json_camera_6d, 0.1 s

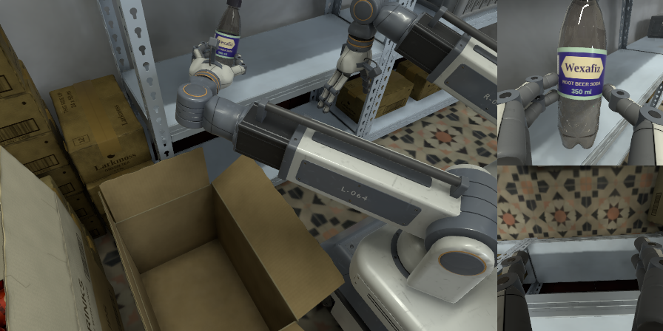R 259 -183 945, -1 67 74, -86 37 -34, 126, tips 0 -75 146, 12 74 147, -12 74 147. L -61 -263 836, 16 -63 76, 97 26 0, 51, tips 0 35 145, 12 -33 147, -12 -33 147. Camera 1072, 1 -67 -74
{"right": {"position": [0.259, -0.183, 0.945], "rotation": [0.505, 0.643, -0.576, -0.863, 0.371, -0.342], "gripper": 0.126, "thumb": [0.000, -0.075, 0.146], "index": [0.012, 0.074, 0.147], "middle": [-0.012, 0.074, 0.147]}, "left": {"position": [-0.061, -0.263, 0.836], "rotation": [0.201, -0.736, -0.646, 0.966, 0.259, 0.004], "gripper": 0.051, "thumb": [0.000, 0.035, 0.145], "index": [0.012, -0.033, 0.147], "middle": [-0.012, -0.033, 0.147]}}

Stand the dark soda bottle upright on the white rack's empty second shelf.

{"right": {"position": [0.259, -0.183, 0.945], "rotation": [0.505, 0.644, -0.576, -0.863, 0.371, -0.342], "gripper": 0.126, "thumb": [0.000, -0.075, 0.146], "index": [0.012, 0.074, 0.147], "middle": [-0.012, 0.074, 0.147]}, "left": {"position": [-0.049, -0.299, 0.861], "rotation": [0.120, -0.648, -0.752, 0.987, 0.162, 0.017], "gripper": 0.036, "thumb": [0.000, 0.026, 0.144], "index": [0.012, -0.026, 0.146], "middle": [-0.012, -0.026, 0.145]}}
